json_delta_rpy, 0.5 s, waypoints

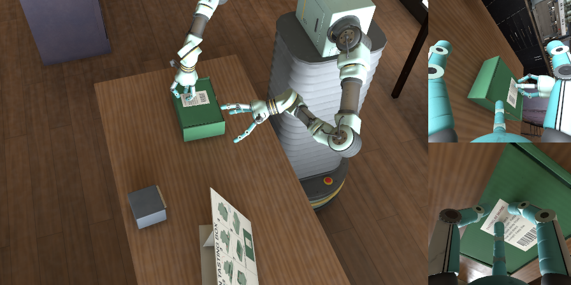R 617 -40 101, 14 -1 -99, -99 4 -14, 30, tips 0 -24 146, 21 11 146, -20 10 146. L 493 217 188, 92 -18 -35, 34 -7 94, 142, tips 0 82 147, 71 -41 146, -71 -41 146. Base. Camera 906 1322 1586, -18 -58 -80, -96 29 1

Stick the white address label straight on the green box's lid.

{"right": {"position": {"x": 12.5, "y": -1.5, "z": -3.2}, "rotation": {"roll": 0.1, "pitch": -0.3, "yaw": 0.0}, "grip": 0.25, "thumb": {"thumb_x": 0.0, "thumb_y": -0.1, "thumb_z": 0.0}, "index": {"index_x": 2.7, "index_y": -0.3, "index_z": 1.1}, "middle": {"middle_x": -4.3, "middle_y": 1.5, "middle_z": 1.2}}, "left": {"position": {"x": 0.6, "y": -0.1, "z": -0.4}, "thumb": {"thumb_x": 0.0, "thumb_y": 0.0, "thumb_z": -0.3}, "index": {"index_x": -0.4, "index_y": 0.1, "index_z": -0.1}, "middle": {"middle_x": 0.4, "middle_y": 0.0, "middle_z": -0.1}}, "base": {"forward": 0.1, "left": 0.0, "turn_left": 0.0}}
